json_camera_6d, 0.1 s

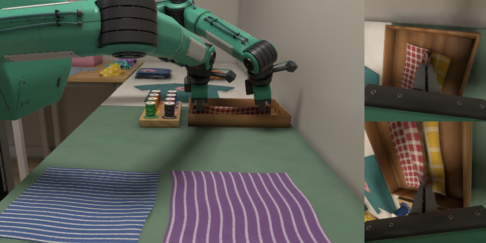R 56 -50 1089, 5 63 78, -4 78 -63, 3. L 253 -48 1084, 20 61 76, -3 78 -62, 3. Base. Camera 321, 1 -96 -29
{"right": {"position": [0.056, -0.050, 1.089], "rotation": [0.998, -0.002, -0.063, -0.038, 0.778, -0.627], "gripper": 0.003}, "left": {"position": [0.253, -0.048, 1.084], "rotation": [0.979, -0.103, -0.175, -0.029, 0.784, -0.620], "gripper": 0.003}, "base": [0.000, 0.000, 0.000]}

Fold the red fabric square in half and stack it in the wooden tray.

{"right": {"position": [0.056, -0.042, 1.086], "rotation": [0.998, -0.009, -0.064, -0.033, 0.783, -0.621], "gripper": 0.004}, "left": {"position": [0.253, -0.040, 1.082], "rotation": [0.979, -0.102, -0.176, -0.029, 0.785, -0.618], "gripper": 0.005}, "base": [0.000, 0.000, 0.000]}
